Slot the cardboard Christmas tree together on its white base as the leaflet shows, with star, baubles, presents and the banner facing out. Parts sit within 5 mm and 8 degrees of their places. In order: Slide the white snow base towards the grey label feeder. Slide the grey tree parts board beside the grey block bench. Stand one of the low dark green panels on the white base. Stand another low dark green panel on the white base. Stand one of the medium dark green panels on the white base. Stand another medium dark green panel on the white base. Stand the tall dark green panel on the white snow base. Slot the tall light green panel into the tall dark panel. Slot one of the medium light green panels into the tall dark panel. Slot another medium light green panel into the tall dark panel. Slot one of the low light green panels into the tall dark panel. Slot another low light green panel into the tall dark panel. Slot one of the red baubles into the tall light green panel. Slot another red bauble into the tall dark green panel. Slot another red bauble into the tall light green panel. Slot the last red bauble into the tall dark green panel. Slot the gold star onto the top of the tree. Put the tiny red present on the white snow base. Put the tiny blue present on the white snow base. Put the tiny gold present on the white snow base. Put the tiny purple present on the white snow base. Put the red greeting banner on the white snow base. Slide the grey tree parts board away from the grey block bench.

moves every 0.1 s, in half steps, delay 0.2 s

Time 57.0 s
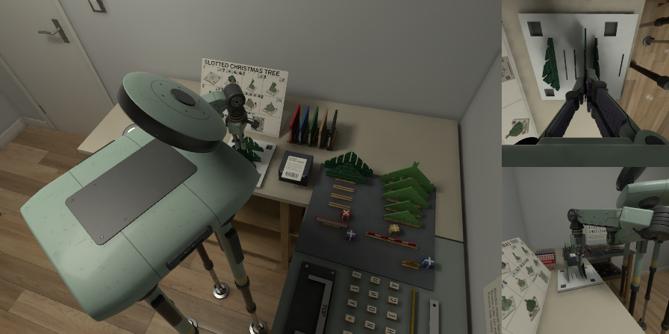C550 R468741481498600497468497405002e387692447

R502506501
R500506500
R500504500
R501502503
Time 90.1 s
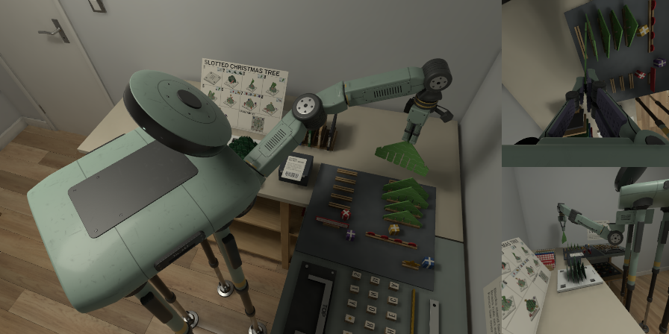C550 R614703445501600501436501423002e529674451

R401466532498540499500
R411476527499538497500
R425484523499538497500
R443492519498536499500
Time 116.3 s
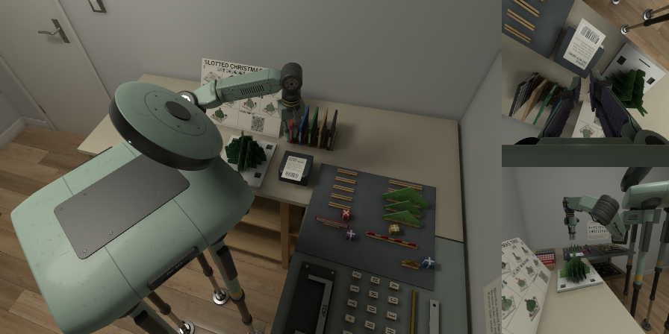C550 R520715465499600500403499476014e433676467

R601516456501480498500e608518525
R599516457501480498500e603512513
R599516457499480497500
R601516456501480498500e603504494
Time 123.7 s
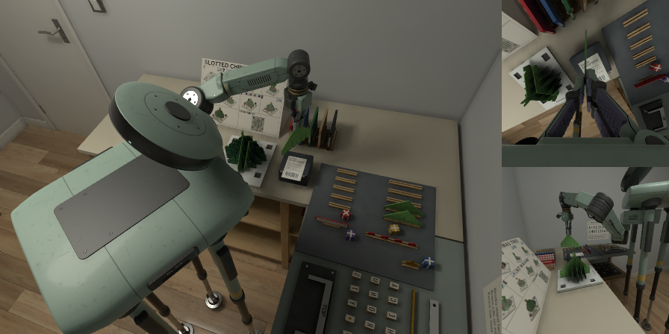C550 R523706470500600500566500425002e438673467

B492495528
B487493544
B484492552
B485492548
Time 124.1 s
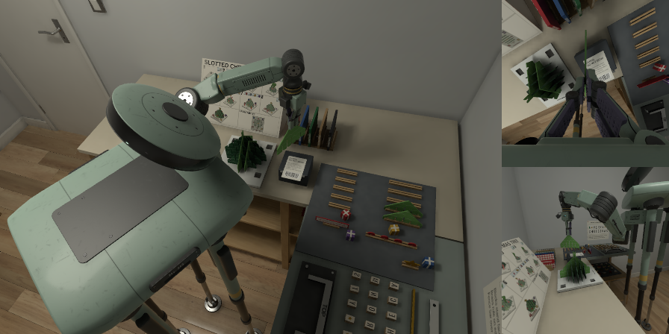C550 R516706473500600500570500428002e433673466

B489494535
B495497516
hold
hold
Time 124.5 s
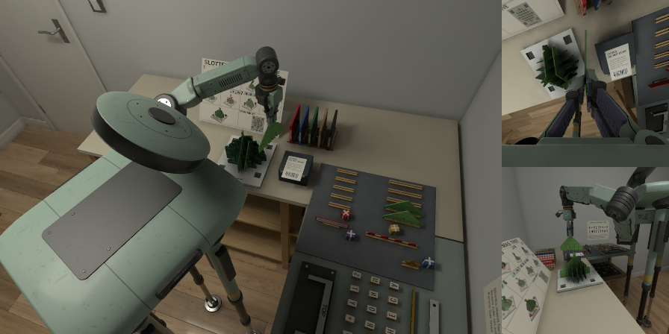C550 R499706478500600500578499437002e415673461

hold
hold
hold
hold
R493490502500494500500
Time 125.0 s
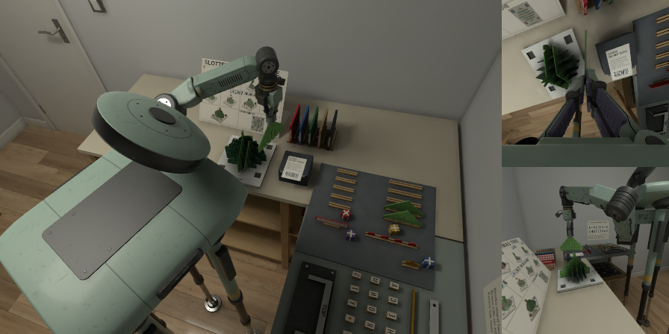C550 R499706478500600500578500437002e415673461

R482478504500488500500
R460466512501484498500e477502488
R439460520501482496500e462514487
R420456526504482489500e439530480
R410456529508480482500e422530461
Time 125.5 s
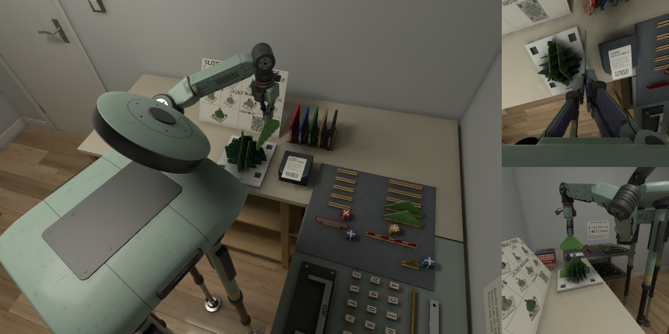C550 R495702479500600500582500443002e412672459

R405460532511480479500e417520445
R410468531510480482500e428514444
R427484524505480491500
R446502518501480498500
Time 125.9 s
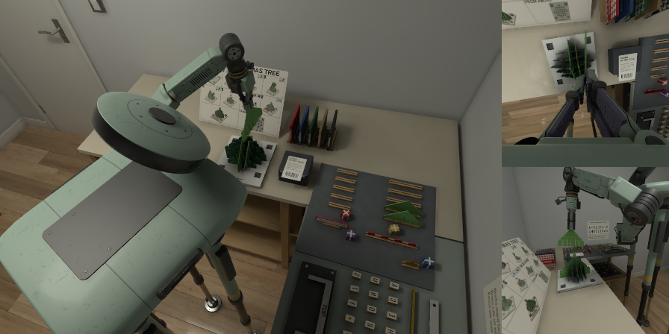C550 R474692486514599507590490457002e394679448

R472530508494488511500
R489556501490494518500
R499572497486498523500
R500572500487500521500
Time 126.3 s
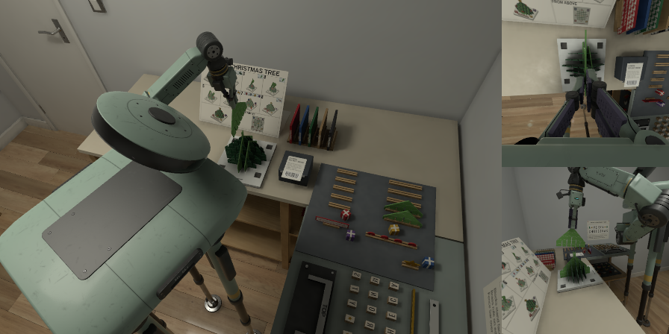C550 R464693489514599509594490467002e390680445

R500556500492500512500e505498504
R500540500e496500494
R499518497500500500500
R500506500
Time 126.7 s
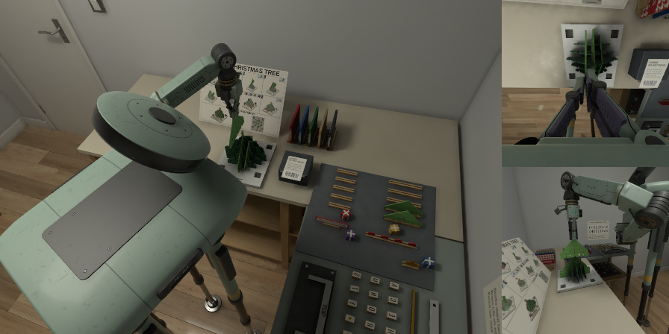C550 R464708489500600500595500468002e391680447

hold
R500500500
hold
R501502498
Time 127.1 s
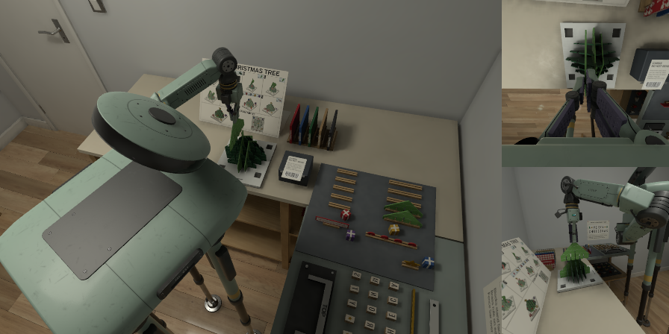C550 R464710489500600500595500468002e391681447

R501508498
R500518500
R500526500
R500532500
R500536500
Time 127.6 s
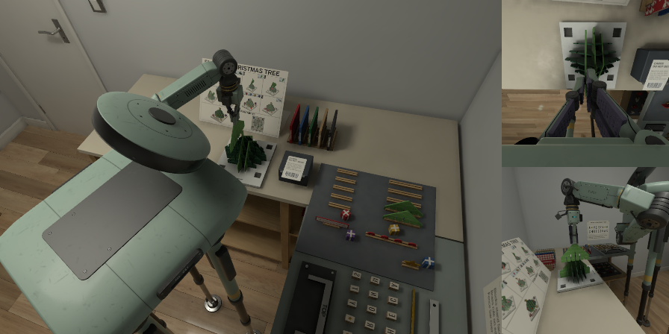C550 R464712489500600500595500468002e390682447

R500536500
R500536500
R500536500
R500536500
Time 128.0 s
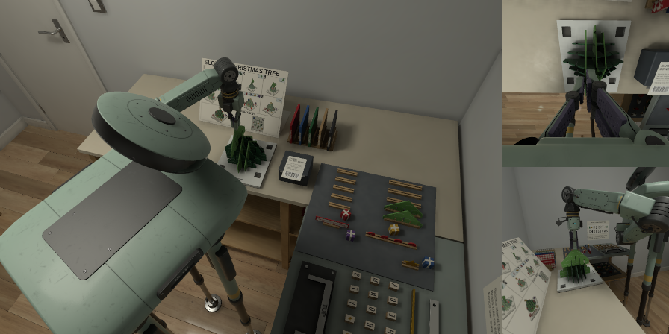C550 R464720489500600500595500468002e389685447

R500536500
R499536502
R499536502
R500534500
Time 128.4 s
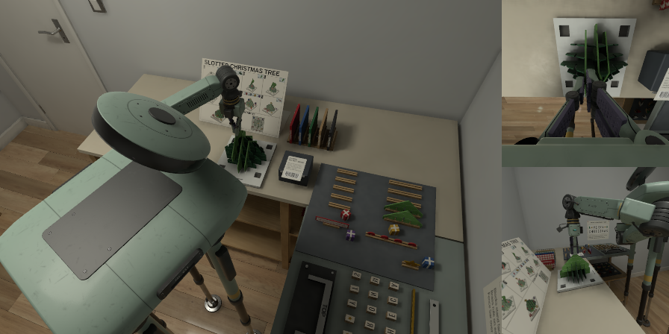C550 R464728489500600500595500468002e387689447

R501530498
R500524500
R498514499
R498508499500500500510
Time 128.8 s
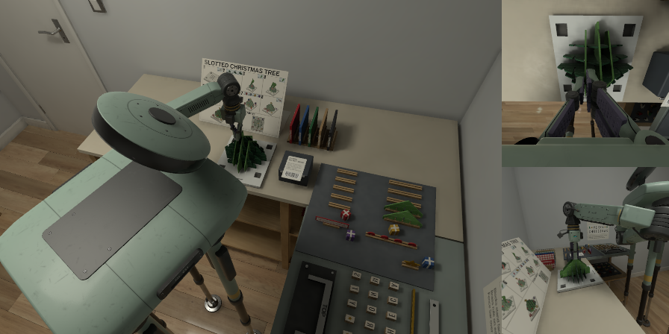C550 R464735489500600500595500468002e386692447

R500504500500500500503
hold
hold
hold
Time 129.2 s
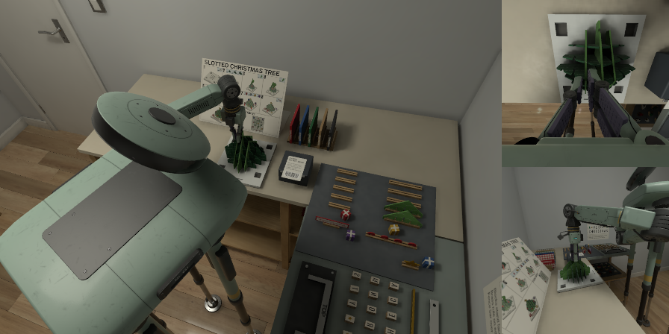C550 R464736489500600500595500468008e386694447

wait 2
R500482500
R500462500500500500506
R500440500500502500500
R503428499500508500500
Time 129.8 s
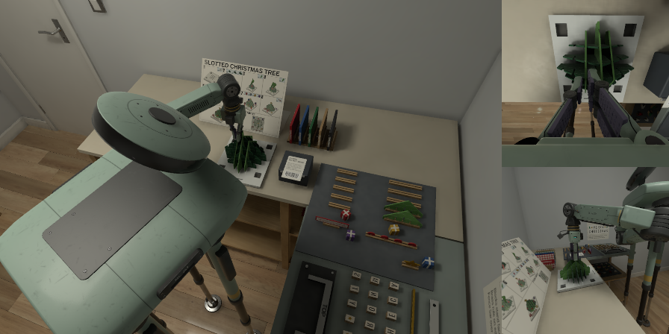C550 R464734489500600500595500468008e386693447

R516438491500518500500
R535456482500530500500
R561472470499536502500
R581478460499538502500
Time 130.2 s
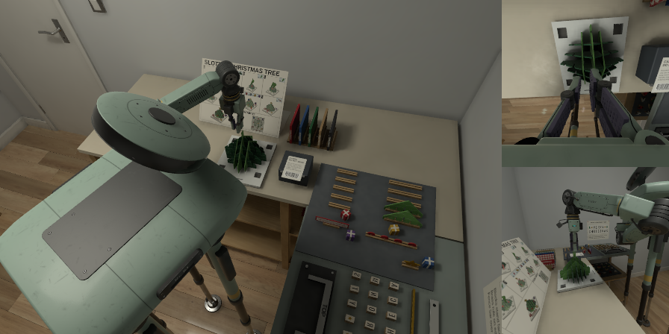C550 R466721488500600500591500459014e389687448

R594488451500534500500
R597494450498530499500
R599500449498528499500
R602502448500526500500
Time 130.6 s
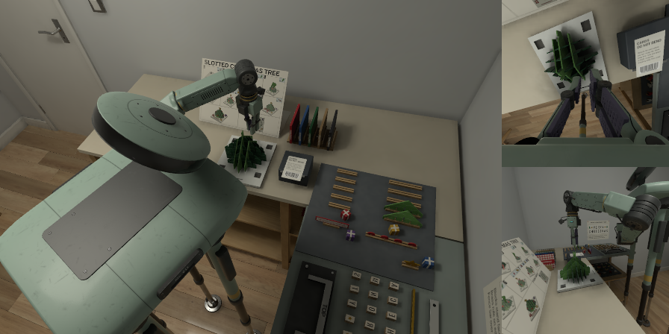C550 R484717479500600500578501437014e399683455

R600506447501524498500
R597506448499522497500
R597508450499520497500
R601510449499520497500
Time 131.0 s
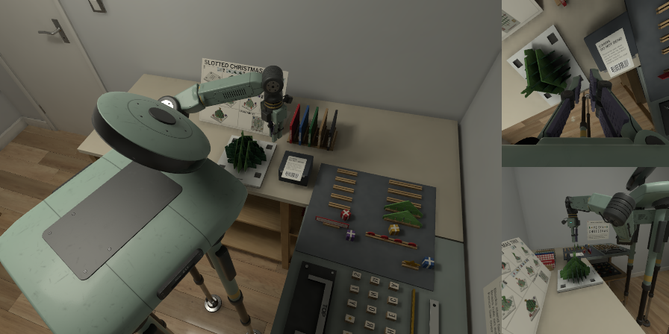C550 R505717468499600500565501424014e415678464

R599512451501520498500e599496525
R599512449500520500500e606502523
R599512449500520500500e612522525
R599514449501520498500e614526517
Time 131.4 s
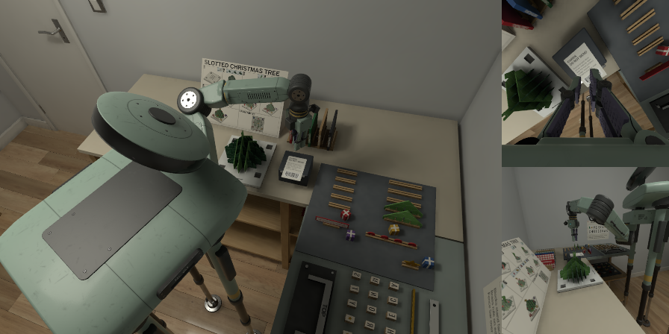C550 R526719457499600500552500415014e436676469

R597516450501520498500
R597516450499520497500
R599516449499520497500
R598518453501518498500
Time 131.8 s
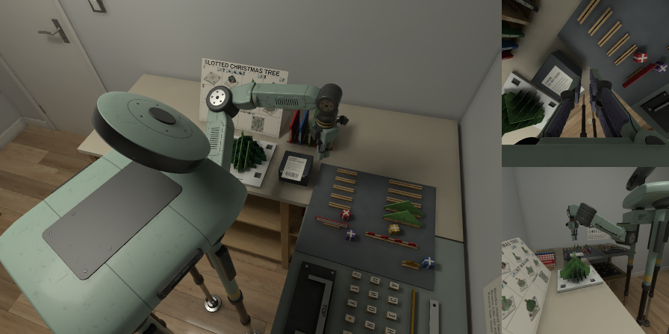C550 R547722446499600500539500408014e460679472

R599518451501520498500
R599518449501522498500
R599520451501522498500
R596522454501522498500
